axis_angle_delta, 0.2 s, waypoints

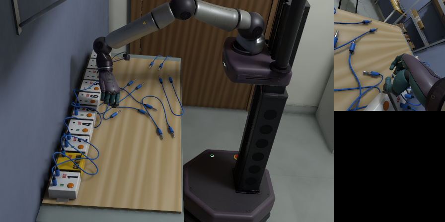R 628 269 79, 15 9 -98, -51 86 0, 13, tips 17 27 106, 17 66 108, 7 44 75, -10 40 66, -21 39 59. Base. Camera 455 1613 1111, -4 -79 -61, -100 -1 7

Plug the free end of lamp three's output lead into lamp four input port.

position: -0.9 -0.4 -2.9; rotation: -0.40 0.78 -0.47 12.7; gripper: 1.3; thumb: 0.0 0.0 0.0; index: 0.0 0.0 0.0; middle: 0.0 0.0 0.0; ring: 0.0 0.0 0.0; little: 0.0 0.0 0.0
base: 0.0 0.0 0.0
